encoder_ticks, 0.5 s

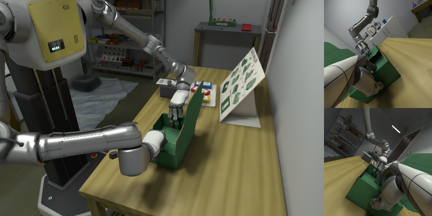R joints 37 40 -44 87 115 -56 -74, 585 -86 827, -2 47 -88, -4 88 47, 46, tips 14 20 134, 26 81 136, 7 83 136, -11 43 72. L joints 29 46 -44 103 86 -49 -56, 569 141 801, 15 -22 -96, -2 97 -23, 3, tips 17 -42 133, 26 -61 135, 2 -61 135, -11 -47 60. Torso joints 768. Base. Camera 875 -633 1403, -37 76 -54, 90 44 0
2472,2506,1545,3033,3354,1406,1210,46,14,20,134,26,81,136,7,83,136,-11,43,72,2382,2572,1542,3215,3032,1485,1411,3,17,-42,133,26,-61,135,2,-61,135,-11,-47,60,768,0,0,2048

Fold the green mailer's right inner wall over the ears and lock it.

2465,2551,1462,3146,3181,1538,1257,30,14,31,133,25,75,135,6,77,134,-11,43,70,2378,2566,1538,3203,3030,1488,1406,0,21,-76,115,22,-43,127,6,-42,125,-11,-47,60,767,0,0,2048
